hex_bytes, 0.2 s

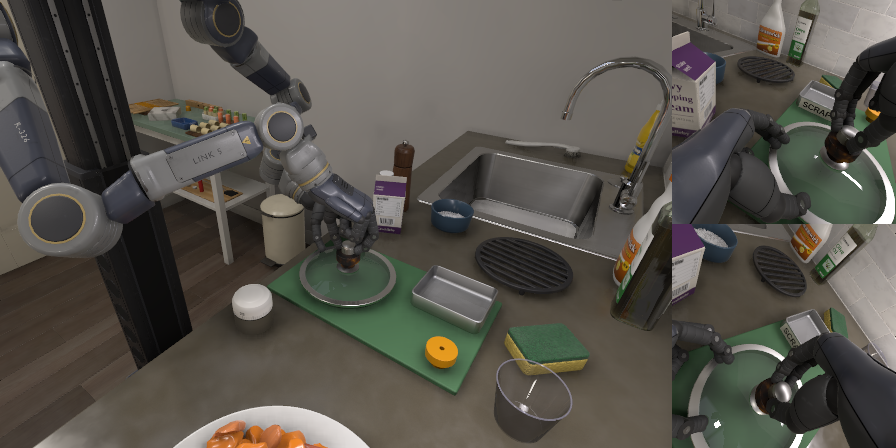R 29 374 556, -1 100 0, 99 1 -11, 17, tips 16 30 125, 24 61 126, 6 63 126, -10 41 57, -21 40 52. L 16 424 627, 15 61 -78, -99 8 -13, 62, tips 18 -9 124, 23 -86 125, 9 -86 125, -10 -41 64, -21 -39 58. Base. Camera 461, 1 52 86, 100 -2 0

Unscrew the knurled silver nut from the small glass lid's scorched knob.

7FF7F87FF7F37F733BF907F48047FD80080080080080080080380B7F27FC80C7F680380380280080080058A800800800800800800800800800800800800800800800800800800
